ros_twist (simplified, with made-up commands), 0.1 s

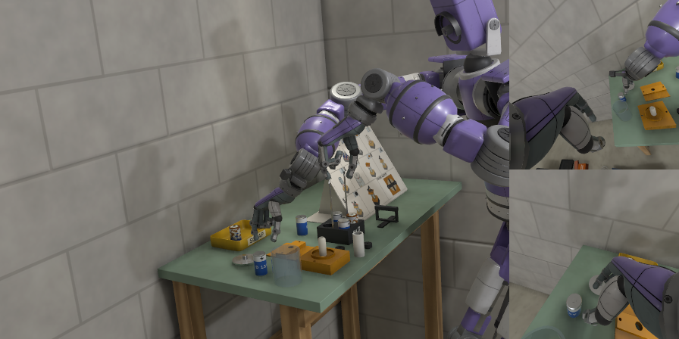R 658 -21 94, 23 32 -92, 69 -72 -8, 28, tips 15 17 124, 15 76 125, 6 44 74, -10 40 66. L 497 191 296, 1 -1 -100, -94 34 -1, 20, tips 15 -23 124, 15 -72 126, 6 -43 74, -10 -41 66. Base. Camera 823 1494 643, -10 -97 -23, -99 13 -11

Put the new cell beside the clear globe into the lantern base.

right_twist: {linear: {x: 0.023, y: 0.033, z: -0.001}, angular: {x: -0.02, y: 0.00, z: 0.65}}
right_gripper: {position: 0.028}
right_thumb: {thumb_x: 0.000, thumb_y: 0.000, thumb_z: 0.000}
right_index: {index_x: 0.000, index_y: 0.000, index_z: 0.000}
right_middle: {middle_x: 0.000, middle_y: 0.000, middle_z: 0.000}
right_ring: {ring_x: 0.000, ring_y: 0.000, ring_z: 0.000}
left_twist: {linear: {x: 0.000, y: 0.000, z: 0.000}, angular: {x: 0.00, y: 0.00, z: 0.00}}
left_gripper: {position: 0.020}
left_thumb: {thumb_x: 0.000, thumb_y: 0.000, thumb_z: 0.000}
left_index: {index_x: 0.000, index_y: 0.000, index_z: 0.000}
left_middle: {middle_x: 0.000, middle_y: 0.000, middle_z: 0.000}
left_ring: {ring_x: 0.000, ring_y: 0.000, ring_z: 0.000}
cmd_vel: {linear: {x: 0.000, y: 0.000}, angular: {z: 0.00}}
